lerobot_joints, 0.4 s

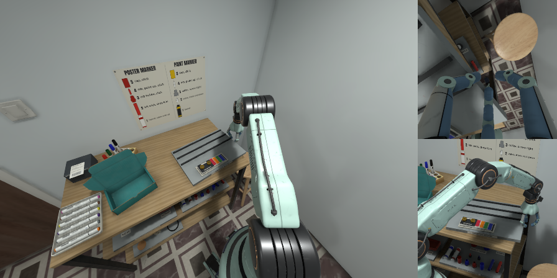R joints 41 56 64 6 54 111, 468 -424 24, 0 0 -100, -91 -42 0, 30, tips 0 -22 146, 22 13 147, -17 13 145. Torso joints 279. Base. Camera 36 157 713, 55 -44 -70, -63 -78 0
{"j1.pos": 40.7, "j2.pos": 55.9, "j3.pos": 64.4, "j4.pos": 6.1, "j5.pos": 54.0, "j6.pos": 111.3, "grip.pos": 21, "thumb_x.pos": 0.0, "thumb_y.pos": -22.0, "thumb_z.pos": 145.6, "index_x.pos": 21.8, "index_y.pos": 12.6, "index_z.pos": 147.0, "middle_x.pos": -17.2, "middle_y.pos": 13.1, "middle_z.pos": 145.5, "t1.pos": 279.3, "forward.pos": 0.0, "left.pos": 0.0, "turn_left.pos": 0.0}

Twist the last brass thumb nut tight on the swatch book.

{"j1.pos": 39.6, "j2.pos": 52.4, "j3.pos": 72.0, "j4.pos": 6.4, "j5.pos": 50.1, "j6.pos": 113.4, "grip.pos": 26, "thumb_x.pos": 0.0, "thumb_y.pos": -27.2, "thumb_z.pos": 147.6, "index_x.pos": 21.7, "index_y.pos": 12.7, "index_z.pos": 147.0, "middle_x.pos": -25.5, "middle_y.pos": 11.6, "middle_z.pos": 147.5, "t1.pos": 279.2, "forward.pos": -0.1, "left.pos": 0.3, "turn_left.pos": 0.0}
